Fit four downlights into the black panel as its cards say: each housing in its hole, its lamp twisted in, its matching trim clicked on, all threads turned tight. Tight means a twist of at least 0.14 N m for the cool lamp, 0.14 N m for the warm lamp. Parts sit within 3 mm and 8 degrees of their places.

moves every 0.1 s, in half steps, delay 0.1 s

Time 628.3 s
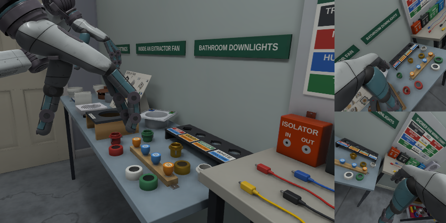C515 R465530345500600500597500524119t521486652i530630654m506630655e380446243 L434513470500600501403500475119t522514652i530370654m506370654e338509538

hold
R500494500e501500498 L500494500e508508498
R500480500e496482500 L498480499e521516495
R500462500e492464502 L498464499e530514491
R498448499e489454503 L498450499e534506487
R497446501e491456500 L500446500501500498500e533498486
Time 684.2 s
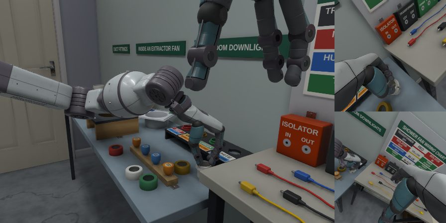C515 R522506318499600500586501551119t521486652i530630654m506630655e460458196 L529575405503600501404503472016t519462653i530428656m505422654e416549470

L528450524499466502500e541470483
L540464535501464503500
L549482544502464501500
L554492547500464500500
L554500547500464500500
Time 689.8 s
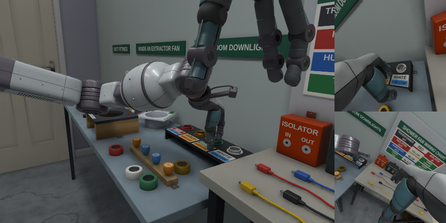C515 R522506318499600500586500551119t521486652i530630654m506630655e460458196 L534568419505600504457506410048t521476653i530408654m506408655e431543460

L400506454e489406555
L401506456499500506500e491404547
L406508459e496416532
L425504467496498507500e498438521
L445504475e501458512
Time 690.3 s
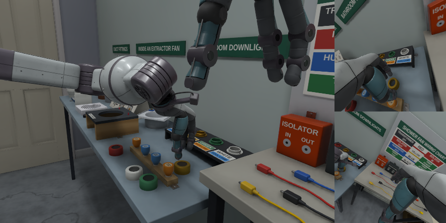C515 R522506318499600500586501551119t521486652i530630654m506630655e460458196 L507570407503600504456505410048t521476653i530408654m506408655e427522472

L471502487e503476504
Le502490501
hold
hold
L499512497t500497500i500503500m500504500e502488501
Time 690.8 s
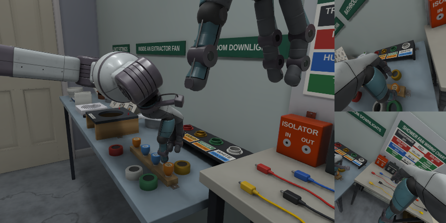C515 R522506318499600500586500551119t521486652i530630654m506630655e460458196 L502570404501600503457503410048t521476653i530408654m506408655e427519473

L499526497t500496500i500505500m500505500e503476504
L498534499m500505500e505464503
L500534500t500497500i500504500m500505500e505466503
L500526500t500497500i500504500m500505500e507468499
L500520500t500497500i500504500m500505500e504478500
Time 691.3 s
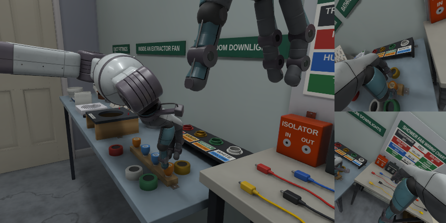C515 R522506318499600500586501551119t521486652i530630654m506630655e460458196 L502576404501600503457503410038t522472653i530413654m506414655e428514473

Lt500497500i500504500m500505500e503488499
Lt500497500i500504500m500505500
Lt500496500i500504500m500505500
Li500505500m500505500
L500502500t499501500i500505500m500500499
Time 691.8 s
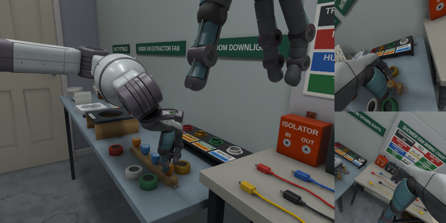C515 R522506318500600500586500551119t521486652i530630654m506630655e460458196 L502579404501600503457503410027t522468653i530419654m506422655e429511473

Li500505500
Lt500496499i500500499m500503499
Lt501491499i500501499m500504500
hold
hold
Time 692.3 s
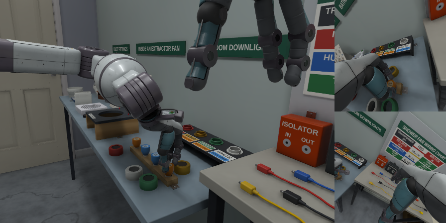C515 R522506318500600500586500551119t521486652i530630654m506630655e460458196 L502579404501600503457503410025t522468653i530422654m505423655e429511473

Li500503499
L500492500t500492498i500504499m501504498e502484501
L500476500m501505498e504456502
L503460504e508428498
L506450506500496500500e509418496
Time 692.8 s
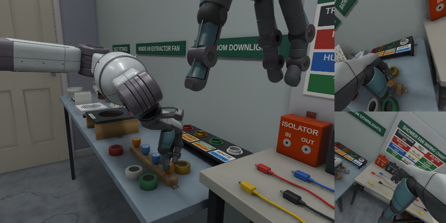C515 R522506318499600500586501551119t521486652i530630654m506630655e460458196 L502577404501600503457503410024t522467653i530422654m506423655e429507473

L517456518499494502500e505416496
L537466538499490502500e499420497
L553478558499488502500e496446500
L565486569499486502500e497480501
L571488574500486500500e495496504
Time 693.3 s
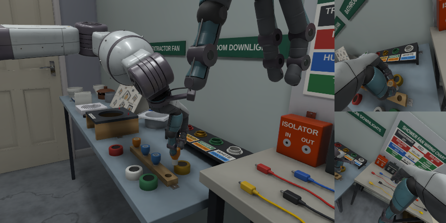C515 R522506318500600500586500551119t521486652i530630654m506630655e460458196 L508568411500600503463502407024t522467653i530422654m506423655e430488472

L575486576499486497500e501494498
L572484577499486497500
L572486577501486498500
L572486577501486498500e514500487
L573490575501486498500e518502483
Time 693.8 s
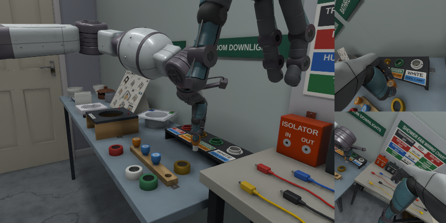C515 R522506318500600500586500551119t521486652i530630654m506630655e460458196 L526564430499600501474501403024t522467653i530422654m506423655e430488472

L571492574501486498500e523504478
L571496572501486498500e525506475
L561496564501488498500
L545500547501492498500
L528502528501496498500
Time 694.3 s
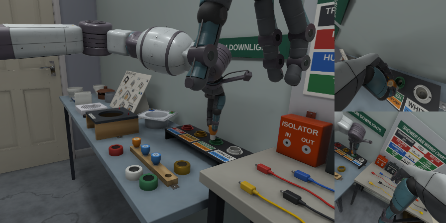C515 R522506318500600500586500551119t521486652i530630654m506630655e460458196 L544562449498600501487500401024t522467653i530422654m506423655e437489465

L512500511501498498500
hold
hold
hold
L499516502503500499500
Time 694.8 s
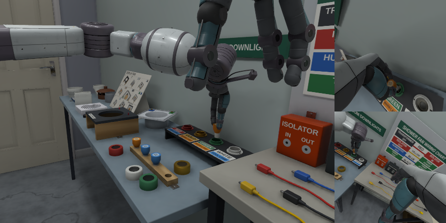C515 R522506318500600500586500551119t521486652i530630654m506630655e460458196 L547562452499600501489501401024t522467653i530422654m506423655e438490464

L498530504
L499540502
L501536503e504512497
L500538500
L500536500
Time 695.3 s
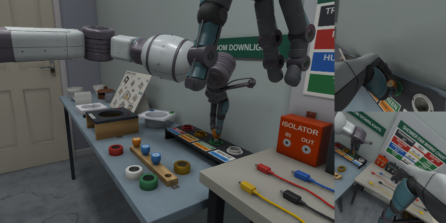C515 R522506318499600500586501551119t521486652i530630654m506630655e460458196 L547569452499600502489502401024t522467653i530422654m506423655e438493464

L500538500
L500534500
L500522500
hold
hold
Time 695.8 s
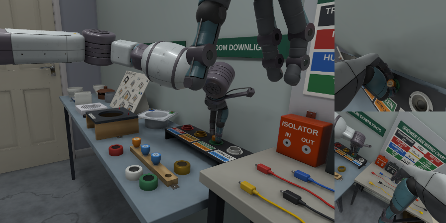C515 R522505318500600500586500551119t521486652i530630654m506630655e460458196 L547575452500600502489502401024t522468653i530423654m506424654e439497464

hold
hold
L500518500500514500500t501485497i499507498m500507497
L500518500498530499500t502477494i499512496m500510496
L500518500498544499500t502474493i499514496e464494538
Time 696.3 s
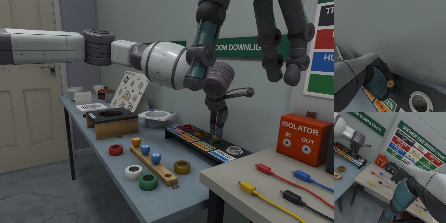C515 R522506318500600500586500551119t521486652i530630654m506630655e460458196 L547575452500600502486502401023t522467653i530423654m506424654e438497464

L500518500498552499500m501510496e463494539
L500518500500558500500e460494540
L500518500499560502500t501475493e455498542
L500518500499560502500e457498538
L500518500500560500500
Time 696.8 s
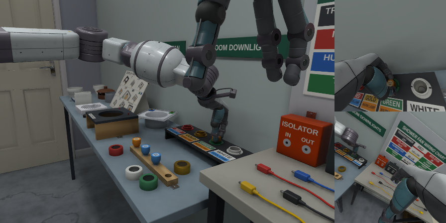C515 R522505318500600500586500551119t521486652i530630654m506630655e460458196 L547575452501600502441502420022t523467653i530423654m506424654e427493475

L498518499500560500500
L498518499500560500500
L500518500499560502500e465508527
L498518499499560502500e470504522
L498518499500560500500e471506521
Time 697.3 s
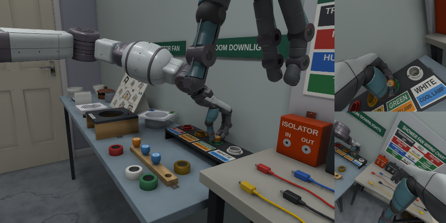C515 R522506318500600500586500551119t521486652i530630654m506630655e460458196 L547575451501600502409501459022t523467653i530424654m506424654e418493483

L498518499500560500500e478510516
L498518499499560502500
L497518501499560502500
L497516501500560500500t499475492
L499516502500560500500
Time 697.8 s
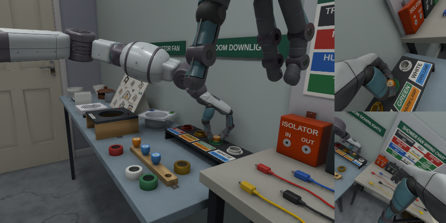C515 R522506318500600500586500551119t521486652i530630654m506630655e460458196 L546576451501600502400501510022t524466653i530423654m506424654e413497485

L499516502499560502500
L500516500499558502500e512550490
L498516499499552502500t495476493i500515495e516542488
L497516496500542500500
L497516496499526502500t489478493i501516494m501507497
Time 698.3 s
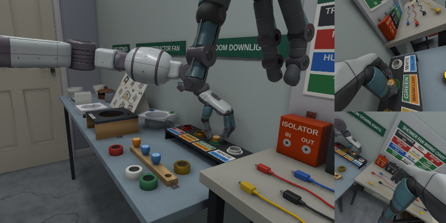C515 R522506318500600500586500551119t521486652i530630654m506630655e460458196 L546576452502600501414501550020t530465652i529422655m506427653e415505484

Lt486478493i501517494
hold
Lt484478493
hold
L497514496t493490498i500509498m500503499
L497510496500504500500t501500500i499500500m500501500
L499508497t500501500i500499500m500499500
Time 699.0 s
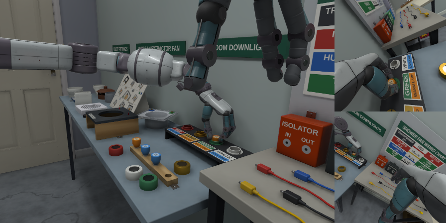C515 R522506318500600500586500551119t521486652i530630654m506630655e460458196 L546576452501600501418501558019t532464652i530421654m505427653e416507483

L500504500500502500500
L500502500t498501500i501500500m500498500
L500500500500500500500i500499500m500498500
L500498500t497505500i500495500m500493500
L500496500t492511501i500490500m501485501
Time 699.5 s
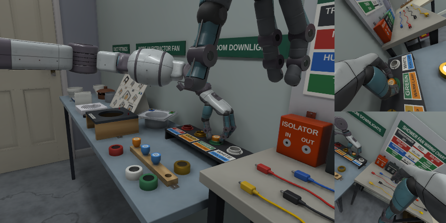C515 R522506318500600500586500551119t521486652i530630654m506630655e460458196 L546576452501600501419501558024t534466652i530419655m505426653e416507483

L500484500t489514500i500490500m501481501
L498468499500498500500t492507500m501489501
L491458495500494500500t496501500
L480460487500488500500t498498500e474462518
L459472476498478499500e457456529
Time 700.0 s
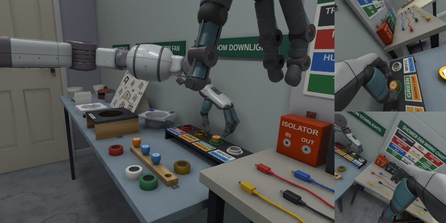C515 R522506318499600500586501551119t521486652i530630654m506630655e460458196 L544569451502600501416501555049t522477653i530408655m506408654e414502485

L434488462498470499500t499499500e437450537
L415502455498466499500e430450538
L407506448498464499500
L402512446498462499500
L403508444498462499500
